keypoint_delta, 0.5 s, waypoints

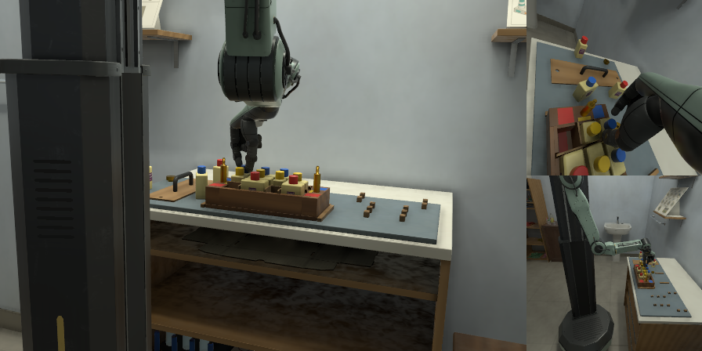R -41 215 1272, -1 100 2, -48 -2 88, 19, tips 19 30 149, 20 82 150, 8 53 89, -13 48 79. Base. Camera 327, 1 19 98, 100 -3 0

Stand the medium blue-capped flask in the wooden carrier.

R426465520506500504498502488t500500500i500500500m500500500r500500500 B500500500
